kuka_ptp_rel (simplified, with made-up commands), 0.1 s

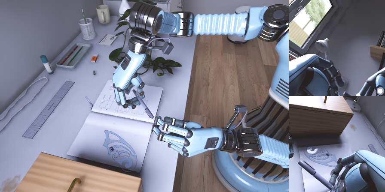R joints 79 63 -29 87 71 -99 39, 649 -234 870, -44 12 -89, 89 -3 -45, 5, tips 16 75 126, 26 96 127, 6 97 127, -10 64 58, -22 63 51. L joints 32 -2 -16 109 16 -20 52, 630 -110 878, 28 -95 -17, -87 -17 -46, 21, tips 15 -71 126, 26 -108 128, 6 -110 128, -9 -62 70, -21 -61 60. Torso joints 189. Camera 821 144 1317, -32 -61 -73, -87 50 -4

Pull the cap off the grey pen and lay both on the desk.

R: PTP_REL {A1 0.61, A2 0.03, A3 -0.59, A4 -0.06, A5 -0.97, A6 -0.88, A7 1.82}
R: GRIP(0.0)
L: PTP_REL {A1 0.63, A2 -0.32, A3 -0.74, A4 -0.05, A5 -4.23, A6 -0.47, A7 -0.19}
L: GRIP(27.7)
L: SET_thumb({thumb_x -0.1, thumb_y -2.5, thumb_z -1.4})
L: SET_ring({ring_x 0.0, ring_y 0.0, ring_z 1.1})
